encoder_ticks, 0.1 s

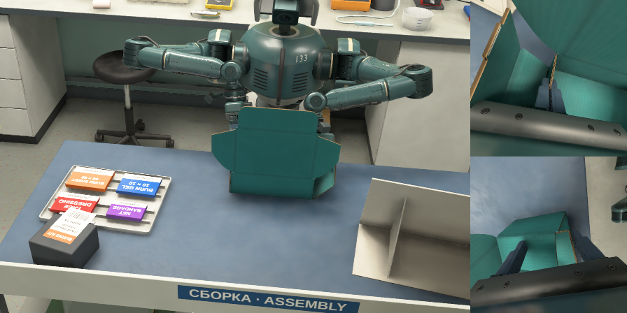R joints 113 45 -96 128 -92 76 -1, 407 -106 88, 38 16 -91, -92 10 -37, 83. L joints 110 34 -106 118 -115 77 -88, 495 110 50, 59 4 -81, 7 -100 0, 2. Torso joints 263. Base. Camera 1802 -17 1013, -82 -6 -57, -10 99 3
3335,2559,957,3499,1002,2914,2032,83,3296,2440,841,3393,741,2928,1048,2,263,0,0,2048

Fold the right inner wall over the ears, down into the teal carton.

3330,2553,954,3496,975,2905,2032,71,3294,2440,840,3389,747,2926,1041,0,263,0,0,2048
